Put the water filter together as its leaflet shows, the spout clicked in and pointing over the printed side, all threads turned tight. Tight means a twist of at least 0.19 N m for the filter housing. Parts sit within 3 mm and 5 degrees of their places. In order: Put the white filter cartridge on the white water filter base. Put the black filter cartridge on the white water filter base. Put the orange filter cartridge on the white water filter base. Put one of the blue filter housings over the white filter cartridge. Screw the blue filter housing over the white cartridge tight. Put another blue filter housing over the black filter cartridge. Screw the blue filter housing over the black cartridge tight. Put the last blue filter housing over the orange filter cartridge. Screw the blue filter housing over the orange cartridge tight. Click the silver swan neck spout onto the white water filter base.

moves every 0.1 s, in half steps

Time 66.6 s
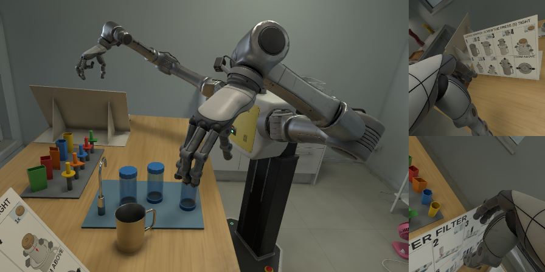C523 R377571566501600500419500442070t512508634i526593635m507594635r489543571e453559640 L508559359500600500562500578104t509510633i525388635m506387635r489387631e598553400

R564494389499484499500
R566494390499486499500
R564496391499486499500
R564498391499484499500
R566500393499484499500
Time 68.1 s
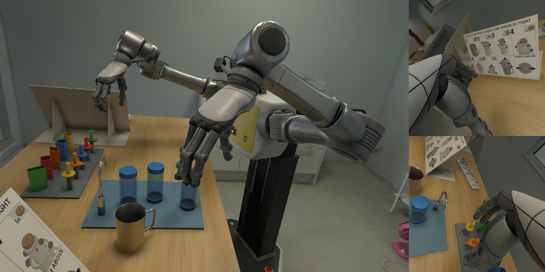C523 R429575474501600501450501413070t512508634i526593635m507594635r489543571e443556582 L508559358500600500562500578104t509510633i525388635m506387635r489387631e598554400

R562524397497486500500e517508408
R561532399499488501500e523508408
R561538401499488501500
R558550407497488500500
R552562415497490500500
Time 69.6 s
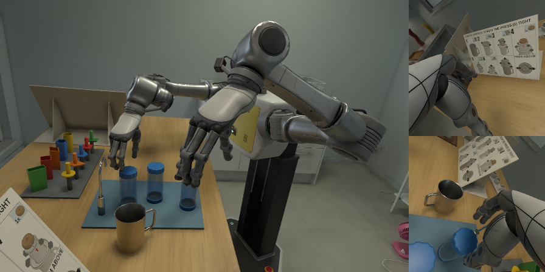C523 R451606437501600500466500406070t512508634i526593635m507594635r489543571e451571549 L508559358500600500562500578104t509510633i525388635m506387635r489387631e598553400

R503530505
R505540507
R502540507500498503500
R502524504
R503508503500500500500
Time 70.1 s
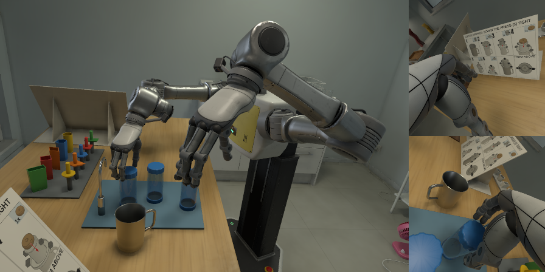C523 R451615437500600500467500406070t512508634i526593635m507594635r489543571e450577550 L508559358500600500562500578104t509510633i525388635m506387635r489387631e598553400

hold
hold
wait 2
R499498504
R498498506
hold
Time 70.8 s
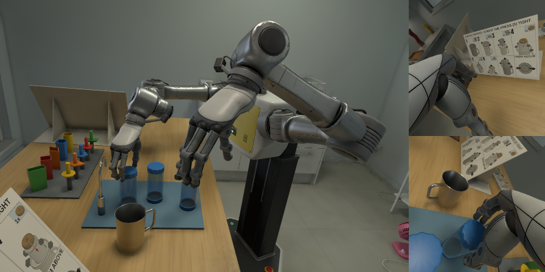C523 R451615438500600500466500406070t512508634i526593635m507594635r489543571e450577550 L508559358500600500562500578104t509510633i525388635m506387635r489387631e598553400

hold
Rt500501500i500499500m500499500
Rt501504500i500496500m500496500
Rt501505500i500495500m500495500
Ri500495500m500495500
Rt501504500i500495500m500495500
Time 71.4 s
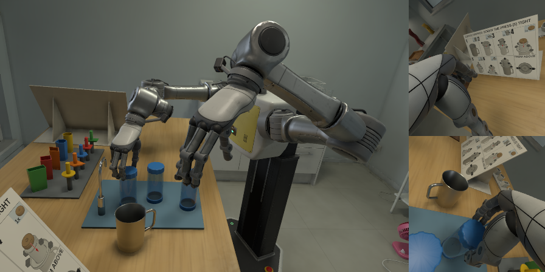C523 R451615438500600500466500406059t512512634i526588635m507588636r489543571e450577550 L508559358500600500562500578104t509510633i525388635m506387635r489387631e598553400

Rt501504500i500495500m500495500
Rt501504500i500495500m500495500
Rt501504500i500495500m500495500
Rt501504500i499500500m500495500
R502498504t500501500i499499500m500499500
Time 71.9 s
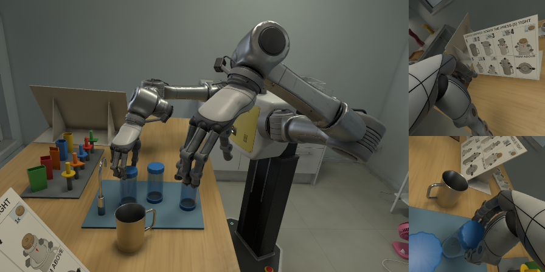C523 R451615438500600500466500406051t513516634i526584636m507582636r489543571e450577550 L508559358500600500562500578104t509510633i525388635m506387635r489387631e598553400

Rt500507500i499496500m500497499r500500499
Rt501514498i500492499m500494498r500500497
Rt501518497i500490498m500491497
R500482506t501517497m500492498r500500497
R499458507500498500500t501518497i499489499m500490498r500500497
R490436526500496500500t501518497i498490499r500500497
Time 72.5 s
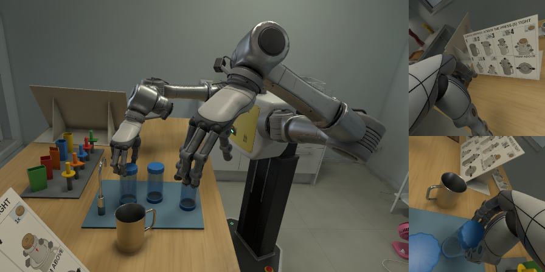C523 R451611438500600500467500406048t513517634i526582635m507582635r489543567e450575550 L508559358500600500562500578104t509510633i525388635m506387635r489387631e598553400

R482426551500494500500t501518497r500501497e487456536
R469422574500492500500t501519497r500501497
R460424590500490500500t501519497i499490498r500501497
R455428599500488500500t501519497r500501497
R454432603501486499500t501519497
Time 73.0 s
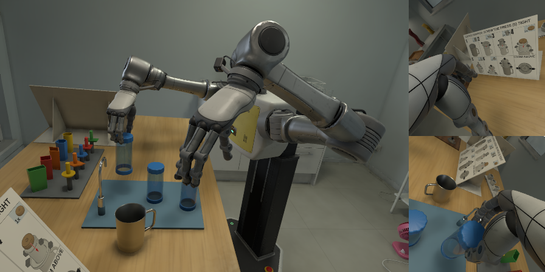C523 R441591458499600499475499403048t513517634i526582635m507581635r489545562e444565568 L508559359500600500562500578104t509510633i525388635m506387635r489387631e598553400

R454436603501486499500t501519497m499491498r500501499
R454436603501486499500t501519497r500502499
R454436606501486499500t501519497e494478573
R454436606501486499500t501519497e500474572
R452436605501486499500t501519497
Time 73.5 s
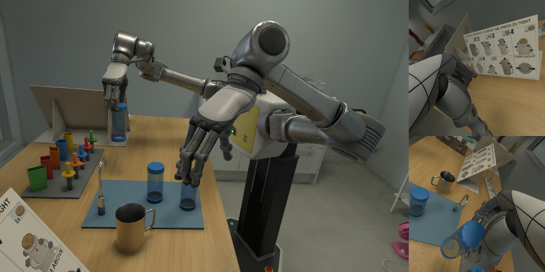C523 R430576483499600499487499401048t513517634i526582635m506581636r489547560e441559591 L508559358500600500562500578104t509510633i525388635m506387635r489387631e598553400

R452436605501486499500t501519497
R452436605501486499500t501519497
R452436605501488499500t501519497
R452436605501488501500t501519497
R454436606501486501500t501519497
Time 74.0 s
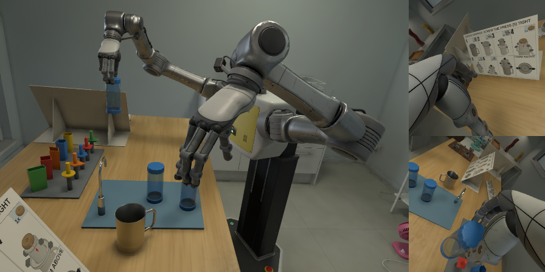C523 R415557513499600499500499400048t513517634i526582635m506581636r489547560e443554606 L508559358500600500562500578104t509510633i525388635m506387635r489387631e598554400

R455436605501486499500t501519497e514468520
R454436603501488499500t500519497
R456440600503490500500t500519497
R460446590503492500500t500519497
R469456571501494501500t500519497
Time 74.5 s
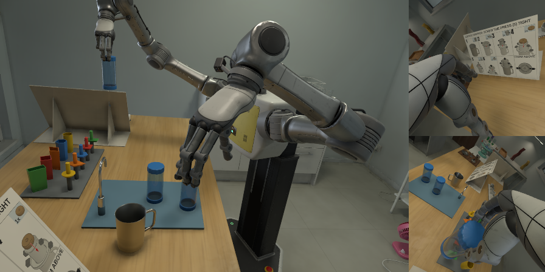C523 R403541540500600499511499401048t513517634i526582635m506581636r489547560e447546610 L508559358500600500562500578104t509510633i525388635m506387635r489387631e598554400

R480468552501496501500t500519497
R491482532t500519497
R497492513t500519497
Rt500519497
Rt500519497
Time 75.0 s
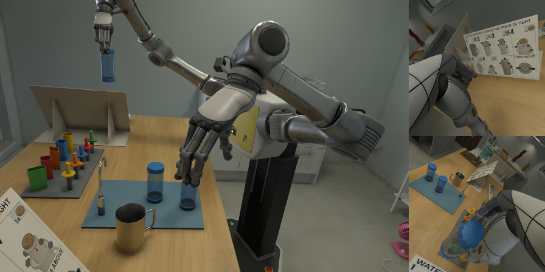C523 R400537547500600500513500401048t513517634i526582635m506581636r489547560e448542609 L508559358500600500562500578104t509510633i525388635m506387635r489387631e598554400

Rt500519497
Rt500519497
Rt500519497
R503500503t500519497
Rt500519497m500492498
Rt500519497
Rt500519497
Rt499519497
Rt499519497 B500499498
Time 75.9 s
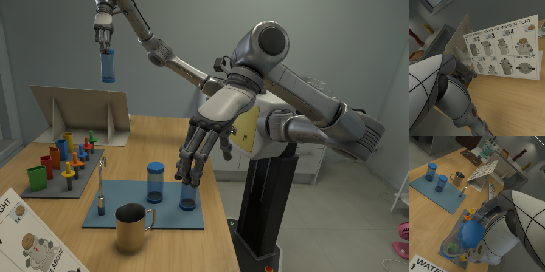C523 R400537547500600500513500401048t513517634i526582635m506581636r489547560e448542609 L508559358500600500562500578104t509510633i525388635m506387635r489387631e598554400

Rt499519497 B498492486
Rt499519497 B494482468
Rt499519497 B492474455
Rt499519497 B491471451
Rt499519497 B492474456
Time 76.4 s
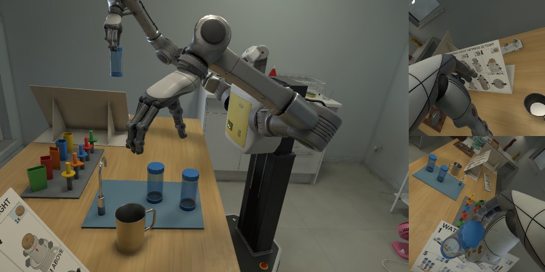C523 R399537587500600500499500400048t513517634i526582635m506581636r489547560e455542636 L479558385500600500573500568104t509510633i525388635m506387635r489387631e578553410

R507496493500498500500t499519497 B495482470
Rt499519497
Rt499519497
Rt499519497
Rt499519497
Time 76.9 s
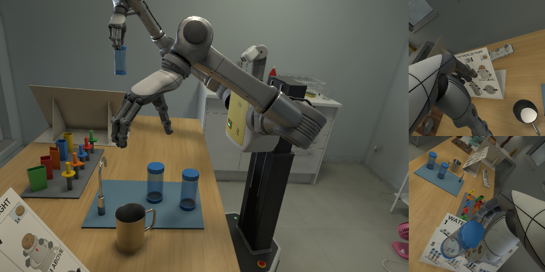C523 R400537592500600501496501400048t513517634i526582635m506581636r489547560e458542646 L473560388500600501575500566104t509510633i525388635m506387635r489387631e569554415

Rt499519497
Rt499519497
Rt499519497
Rt499519497
Rt499519497
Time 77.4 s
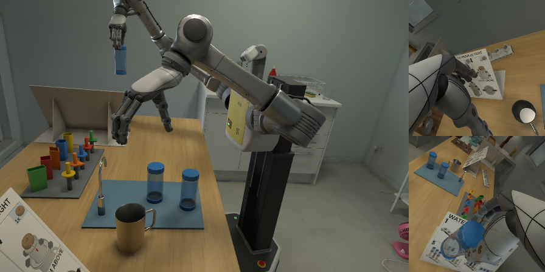C523 R400537594500600500496500400048t513517634i526582635m506581636r489547560e458542646 L473559390500600500575500566104t509510633i525388635m506387635r489387631e569554415

Rt499519497
R502502510t499519497
R499514523500498500500t499519497
R494528537500496500500t498519497
R489544554500494500500t498519497
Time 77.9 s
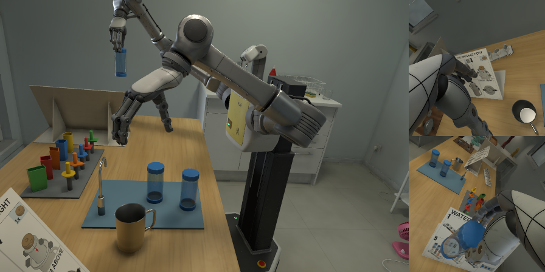C523 R399541599500600500498500400048t513517634i526582635m506581636r489547560e458544649 L473559389500600500575500566104t509510633i525388635m506387635r489387631e569554415

R484556572500492500500t498519497e504530538
R482564580499490499500t498519497e509522541
R481568585499488499500t498519497e508524534
R481570588500488500500t498519497
R482570583500490500500t498519497
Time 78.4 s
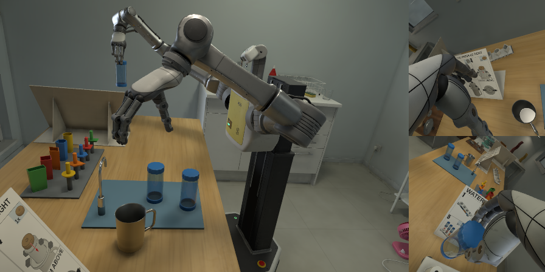C523 R393561622500600500509500400048t513517634i526582635m506581636r489547560e460553660 L473559390500600500575500566104t509510633i525388635m506387635r489387631e569554415

R483562573500492500500t498519497
R487552560501494501500t498519497
R495542539501496501500t498519497
R500528518t498519497
R502512507501498499500t498519497
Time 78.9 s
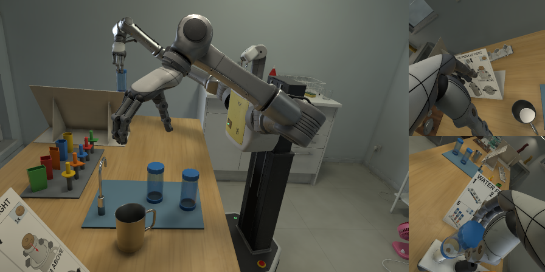C523 R390573633500600500513500401048t513517634i526582635m506581636r489547560e460559665 L473559390500600500575500566104t509510633i525388635m506387635r489387631e569554415

Rt498519497
Rt498519497m501492498
R503498500t498519497
R503504500501500501500t498519497
R501524496502500504500t498519497
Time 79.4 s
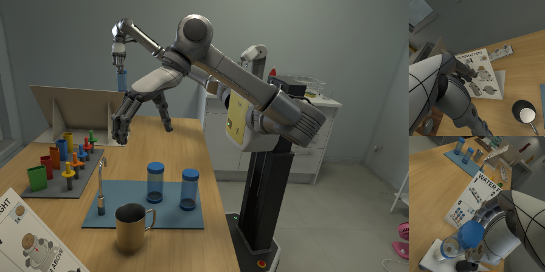C523 R390574633500600501513501401048t513517634i526582635m508581636r489547560e460560665 L473559390500600500575500566104t509510633i525388635m506387635r489387631e569554415

R501542496502500504500t498519497
R501546499501496501500t498519497i499491499
R501546501500492500500t498519497e499518504
R503554500499486501500t498519497
R504560501499478501500t498519497
